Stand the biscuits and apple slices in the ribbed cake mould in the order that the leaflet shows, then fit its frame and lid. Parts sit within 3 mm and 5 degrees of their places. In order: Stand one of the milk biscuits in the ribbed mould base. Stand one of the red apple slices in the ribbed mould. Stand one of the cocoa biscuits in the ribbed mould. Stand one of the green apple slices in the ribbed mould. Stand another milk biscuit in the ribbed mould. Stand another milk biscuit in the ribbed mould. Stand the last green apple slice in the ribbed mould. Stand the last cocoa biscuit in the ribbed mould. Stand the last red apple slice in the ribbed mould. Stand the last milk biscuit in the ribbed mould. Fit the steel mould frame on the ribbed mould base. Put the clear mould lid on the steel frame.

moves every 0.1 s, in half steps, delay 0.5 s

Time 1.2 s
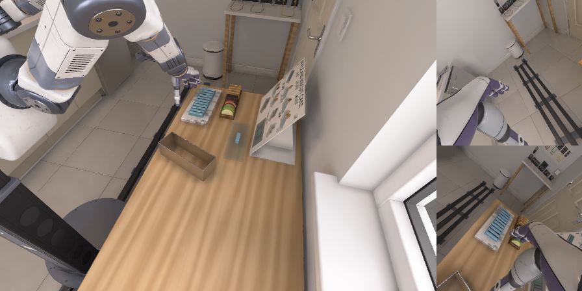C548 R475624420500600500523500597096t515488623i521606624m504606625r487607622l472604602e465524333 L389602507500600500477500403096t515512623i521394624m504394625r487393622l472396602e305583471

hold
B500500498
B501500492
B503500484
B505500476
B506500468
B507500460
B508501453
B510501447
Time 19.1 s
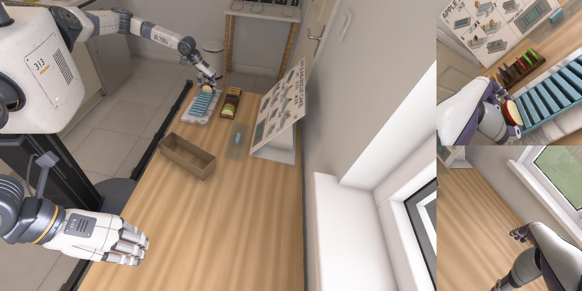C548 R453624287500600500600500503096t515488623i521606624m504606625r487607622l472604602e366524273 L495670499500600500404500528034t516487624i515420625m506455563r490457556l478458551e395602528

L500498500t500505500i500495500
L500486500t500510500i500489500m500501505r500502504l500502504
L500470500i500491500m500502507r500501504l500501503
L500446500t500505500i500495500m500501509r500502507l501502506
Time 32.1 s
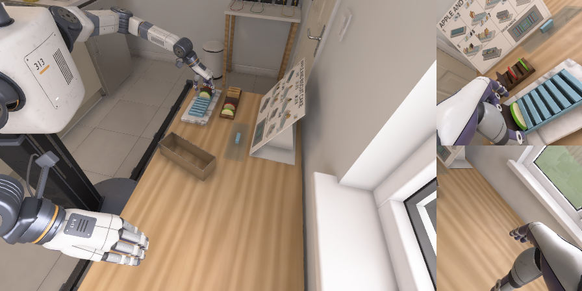C548 R453624287500600500600500503096t515488623i521606624m504606625r487607622l472604602e366524273 L492665489501600500404501528050t515498624i515409626m506456569r490459561l478460556e394601528

L599512542500496500500r500500502
L599510542
L594512540503496499500r500501501l500500501
L576522531
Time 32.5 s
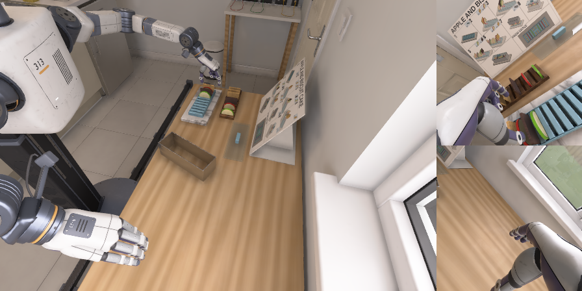C548 R453624287500600500600500503096t515488623i521606624m504606625r487607622l472604602e366524273 L501657493501600500404501527050t515498624i515409626m506456574r490459564l478461558e399601527

L553534523
L529538513500498500500
L512532507
L501518503
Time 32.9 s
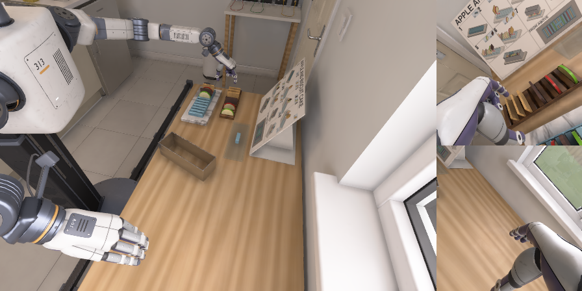C548 R453624287500600500600500503096t515488623i521606624m504606625r487607622l472604602e366524274 L519659501500600500403500525050t515498624i515409626m506456574r490459565l479461559e415607518

hold
hold
hold
L502510501
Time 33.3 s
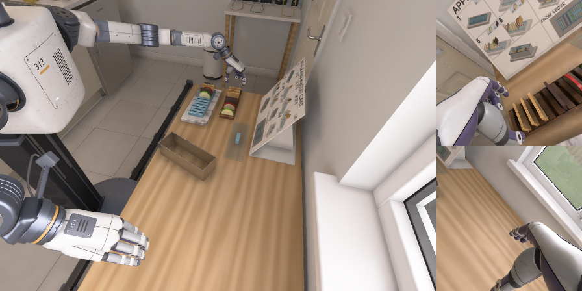C548 R453624287500600500600500503096t515488623i521606624m504606625r487607622l472604602e366524274 L532666506499600499403499524050t515498624i515409626m506456574r490460566l478461560e428609507

L501520503e501500496
L500534500
L500540500t500494500i500505500
L501538498501500498500t500488500i500511500
L500526500t500488500i500511500
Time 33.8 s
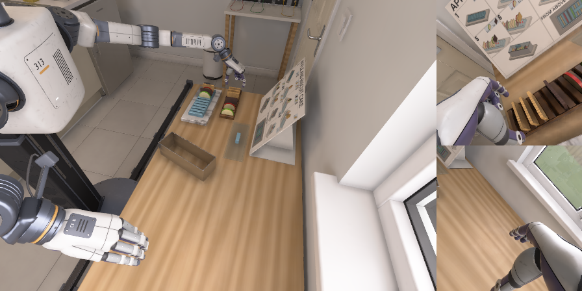C548 R453624287500600500600500503096t515488623i521606624m504606625r487607622l472604602e366524273 L532667506500600500403500524050t515498624i515409626m506456574r490460566l478461560e428610506

L500512500t500497500i500502500
Lt501494500i501506500m500500498r500500498l500500498
Lt501489499i501511499m500500497r500500497l501500497
L500500500t500488499i501512499m500500497
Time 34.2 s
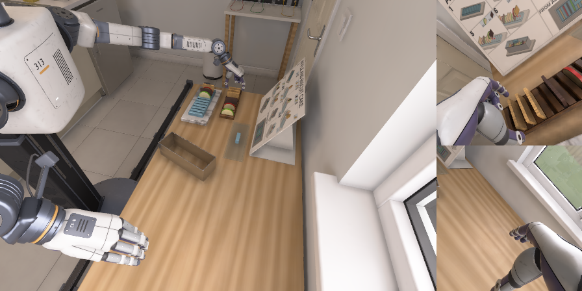C548 R453624287500600500600500503096t515488623i521606624m504606625r487607622l472604602e366524274 L532673506500600500403500524049t515497624i515409626m506456574r490460566l478461560e429612505

L500490500t500486499i501513499m500500497r500500497l501499497
L500474500t500486499i501514499m500500497r500500497
L500446500t501486499m500500497l500500498
L498422499m500500497r500500497l500500498
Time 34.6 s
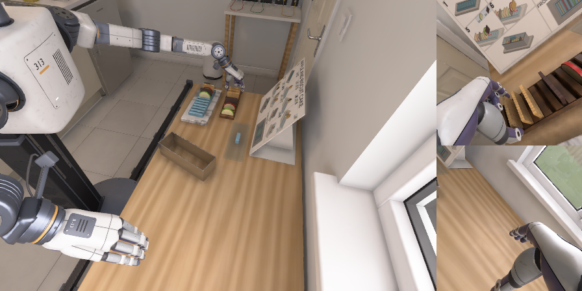C548 R453624287500600500600500503096t515488623i521606624m504606625r487607622l472604602e366524274 L532676506501600500403501524039t515490624i515415626m506456574r490460566l478461559e429613504

L487416495
L472428485m500500497r500499497l500499498
L446452473499502502500
L425474461499504502500m500500497r500499498l500499498e432482555
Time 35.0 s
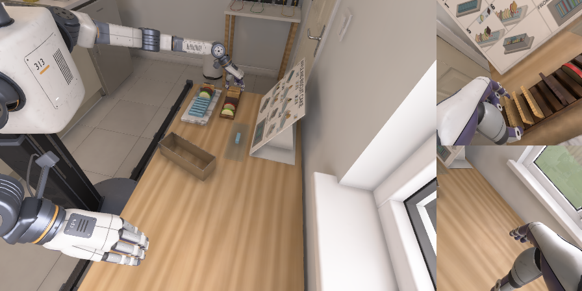C548 R453624287500600500600500503096t515488623i521606624m504606625r487607622l472604602e366524274 L532674506500600500403500524038t515489624i515417625m506456570r490460562l479460556e429612505

L409488452
L402494448
L398496446498504499500m500499499r500499499l500499499
L402496448
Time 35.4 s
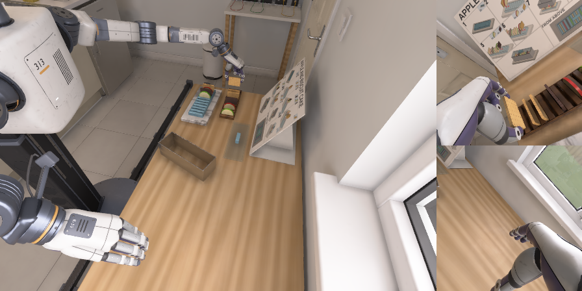C548 R453624287500600500600500503096t515488623i521606624m504606625r487607622l472604602e366524274 L529659504501600501403501524038t515489624i515417625m506456566r490460559l479460554e424607511

L415504455499504502500
L429518462r499498499
L454540474
L477556487
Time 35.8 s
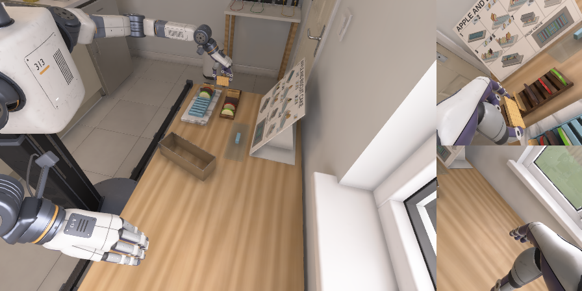C548 R453624287500600500600500503096t515488623i521606624m504606625r487607622l472604602e366524274 L512655495500600501403500525038t515489624i515417625m506456564r490459557l478459552e409603522

L491552495
L498538499
L500520500
L500506500
